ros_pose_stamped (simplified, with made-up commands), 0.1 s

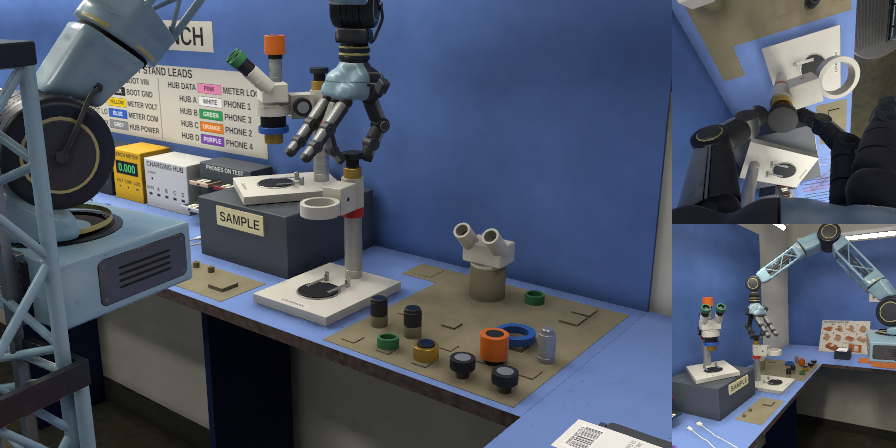R 753 19 281, -3 2 -100, -92 39 3, 40, tips 0 -34 176, 30 121 161, 0 29 178, -30 121 160. Base. Camera -526 -855 599, 78 56 -29, 58 -82 -2
pose: {position: {x: 0.7530, y: 0.0190, z: 0.2811}, orientation: {x: 0.552, y: -0.834, z: -0.014, w: 0.006}}
gripper: {position: 0.0396}
thumb: {thumb_x: 0.0000, thumb_y: -0.0343, thumb_z: 0.1760}
index: {index_x: 0.0303, index_y: 0.1207, index_z: 0.1606}
middle: {middle_x: 0.0000, middle_y: 0.0286, middle_z: 0.1778}
ring: {ring_x: -0.0303, ring_y: 0.1208, ring_z: 0.1604}
base: {forward: 0.0000, left: 0.0000, turn_left: 0.000}

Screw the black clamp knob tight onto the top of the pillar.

pose: {position: {x: 0.7529, y: 0.0201, z: 0.2813}, orientation: {x: 0.378, y: -0.926, z: -0.015, w: 0.003}}
gripper: {position: 0.0226}
thumb: {thumb_x: 0.0000, thumb_y: -0.0227, thumb_z: 0.1730}
index: {index_x: 0.0303, index_y: 0.1231, index_z: 0.1582}
middle: {middle_x: 0.0000, middle_y: 0.0151, middle_z: 0.1733}
ring: {ring_x: -0.0303, ring_y: 0.1227, ring_z: 0.1582}
